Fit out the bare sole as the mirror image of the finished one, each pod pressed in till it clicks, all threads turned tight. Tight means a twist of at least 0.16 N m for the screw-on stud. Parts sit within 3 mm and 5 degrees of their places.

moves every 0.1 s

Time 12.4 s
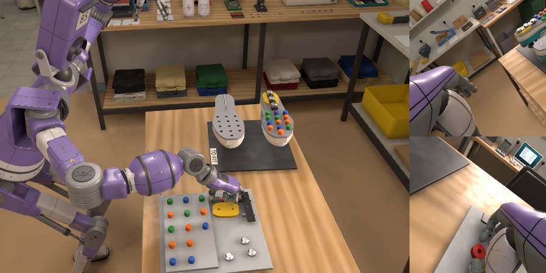C537 R512726464501600500600499510018t517524607i517569608m506544574r490540566e420674431 L443637632500600500400500490096t515512623i521394624m504394625r487393622e383646662

R499504499
hold
Ri500496500
Rt500502500i500496500
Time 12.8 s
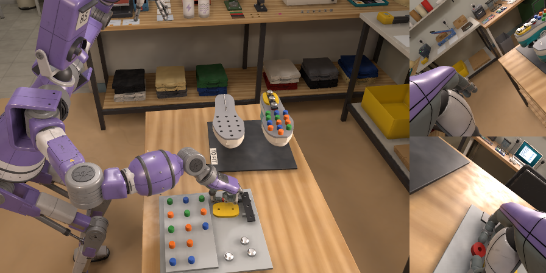C537 R512726464500600500600500509011t517528606i518564607m506544574r490540566e419674431 L443637632500600500400500490096t515512623i521394624m504394625r487393622e383646662

Rt500503501i500496501
Rt500499500i500500501
Rt500502499i500498499m500500499r500500499
Rt501504498i501496498m500500497r500500497
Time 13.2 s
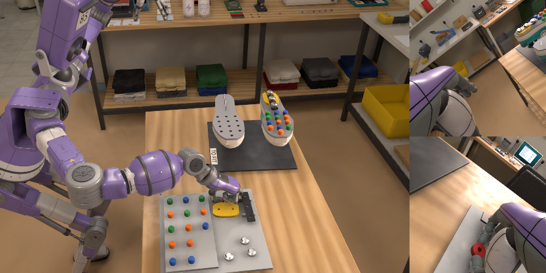C537 R512726464501600500600499509010t517528606i518562607m506544574r490540566e420674431 L443637632500600500400500490096t515512623i521394624m504394625r487393622e383646662

Rt501505498
Rt500505498i501494498m500500497r500500497
Rm500500497r500500497
Rm500500497
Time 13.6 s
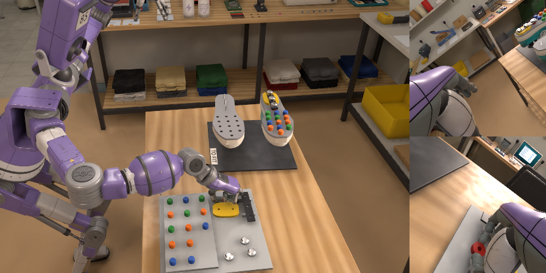C537 R512726464501600500600499509008t518530606i518562607m506544570r490540562e419674431 L443637632500600500400500490096t515512623i521394624m504394625r487393622e383646662

Rm500500497r500500497
hold
R499501500t499504498m500500497r500501497
R499499500
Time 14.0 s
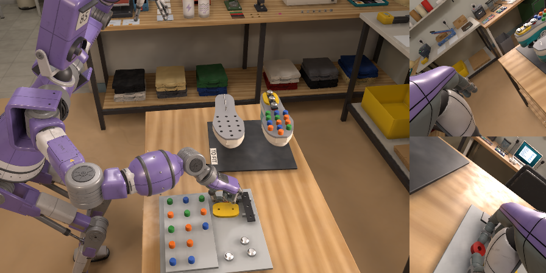C537 R512726464500600500600500509007t518531606i518562607m506544566r490541558e419674431 L443637632500600500400500490096t515512623i521394624m504394625r487393622e383646662

R500493500m500500497r500501498
R500485500
R500477507
R501470520i501493497m500501499r500501499
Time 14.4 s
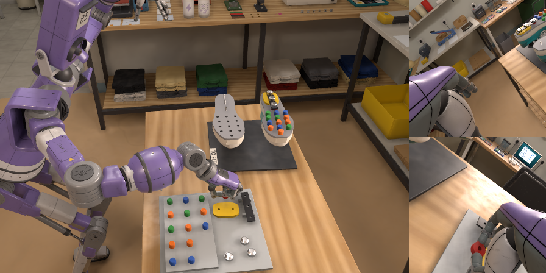C537 R512720465500600500600500509007t518531606i518563608m506544564r490542557e420672431 L443637631500600500400500490096t515512623i521394624m504394625r487393622e383646662

R502466530
R502464534500501500500
R501463534
R501464533e517483516
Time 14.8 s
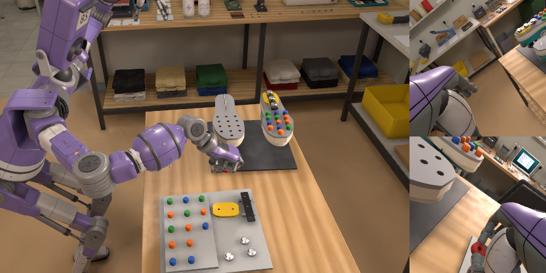C537 R513704479500600500600500508008t518531606i518563608m506545563r490543556e426668436 L443637632500600500400500490096t515512623i521394624m504394625r487393622e383646662

R501464534500501500500
R501463535
R501468536
R501475540500501501500
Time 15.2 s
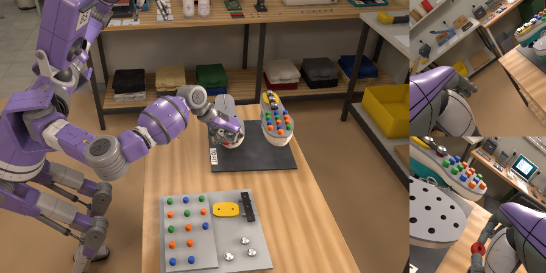C537 R513689495500600500600500507008t518531606i518563608m506545563r490543556e434661445 L443637631500600500400500490096t515512623i521394624m504394625r487393622e383646662

R502484544
R502491549e518491531
R502496550e516490532
R502497550500501499500
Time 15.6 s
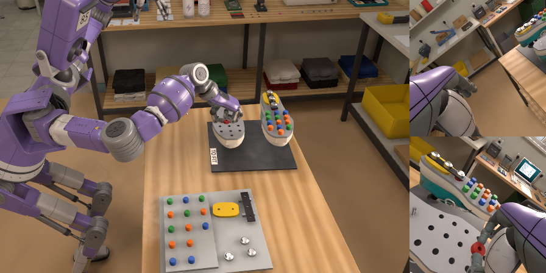C537 R514684515499600500600501506008t518531606i518563608m506545563r490543556e442656459 L443637632500600500400500490096t515512623i521394624m504394625r487393622e383646662

R502496549
R501498550500501500500
R501499545
R501503535
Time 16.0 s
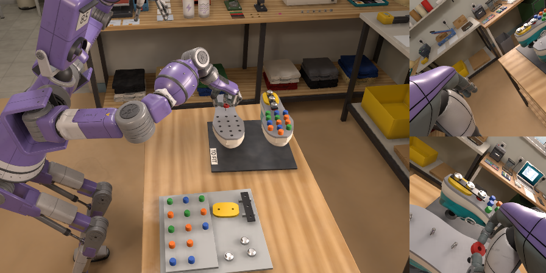C537 R515683537500600500600500505008t518531606i518563608m506545563r490543556e448654476 L443637632500600500400500490096t515512623i521394624m504394625r487393622e383646662

R501505523500501500500
hold
R500501501
hold
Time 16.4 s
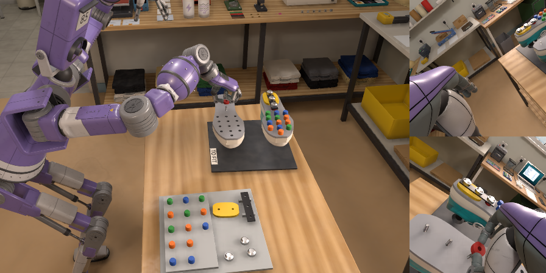C537 R515684543500600500600500503008t518531606i518563608m506545563r490543556e449655481 L443637631500600500400500490096t515512623i521394624m504394625r487393622e383646662

hold
hold
R500501499
R500503499t499503499i502492496r500501500
R500504499
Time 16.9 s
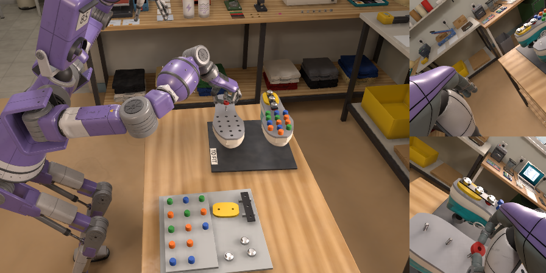C537 R515685542500600500600500504008t518531606i518562608m506545563r490543556e449655481 L443637631500600500400500490096t515512623i521394624m504394625r487393622e383646662

R500505500
R500506500e499500497
R500506500
R500505500
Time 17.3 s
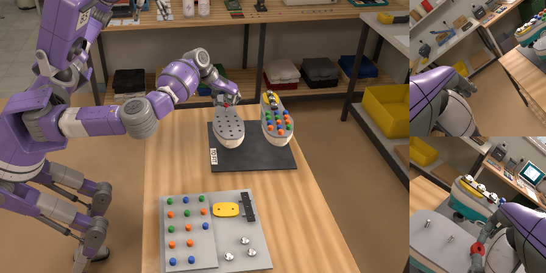C537 R515687542500600500600500504008t518530607i519562608m506545563r490543556e449655480 L443637631500600500400500490096t515512623i521394624m504394625r487393622e383646662

R500506500
R500506499
R500500500
hold
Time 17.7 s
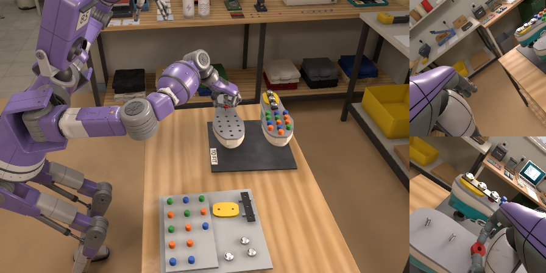C537 R516688542500600500600500504008t518531607i519562607m506545563r490543556e449656480 L443637631500600500400500490096t515512623i521394624m504394625r487393622e383646662

hold
hold
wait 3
R499501501
hold
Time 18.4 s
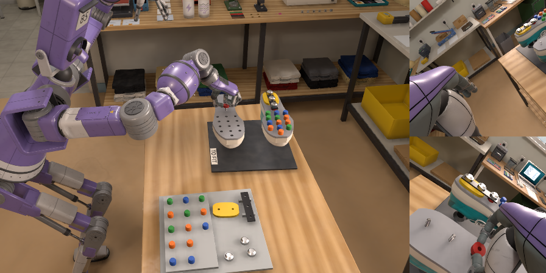C537 R515688542500600500600500504008t517531606i519562607m506545563r490543556e449656480 L443637631500600500400500490096t515512623i521394624m504394625r487393622e383646662

R498500499
R499500499
R500500499
hold
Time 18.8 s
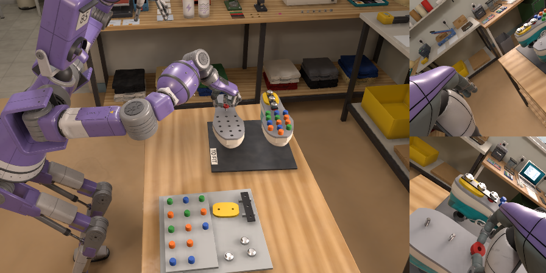C537 R515688542500600500600500504008t517531606i519562608m506545563r490543556e449656480 L443637632500600500400500490096t515512623i521394624m504394625r487393622e383646662

R501501500
hold
R499500500
R499500500
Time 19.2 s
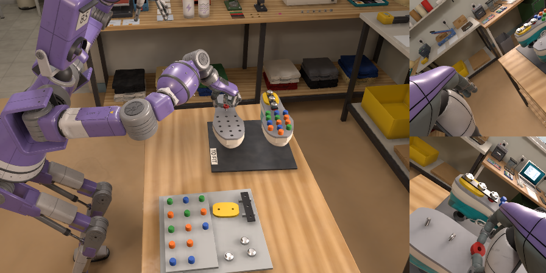C537 R515688542500600500600500504008t517531607i519562608m506545563r490543556e449656480 L443637631500600500400500490096t515512623i521394624m504394625r487393622e383646662

hold
hold
R500501500
R500503500
R500505500
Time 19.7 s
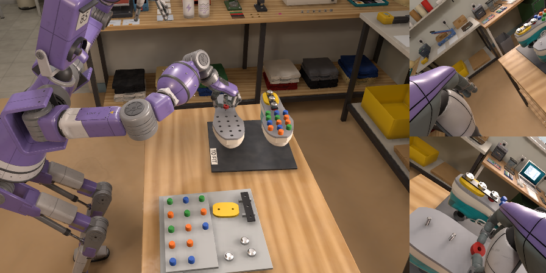C537 R515689542500600500600500504008t517531607i519562608m506545563r490543556e449657480 L443637631500600500400500490096t515512623i521394624m504394625r487393622e383646662

R500506500
R500506500
R500505500
R500503500
